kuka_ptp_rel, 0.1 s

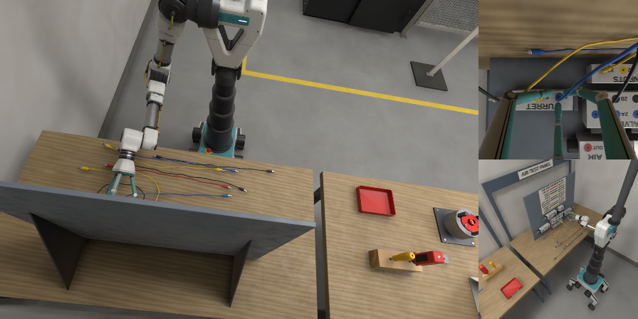R joints -3 17 -5 97 -5 -18 -37, 677 -336 912, 97 1 -24, 11 87 49, 26, tips 0 -20 199, 17 9 199, -17 10 199. Torso joints 456. Base. Camera 911 23 1964, -45 7 -89, -10 99 13

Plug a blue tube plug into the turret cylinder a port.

; hold
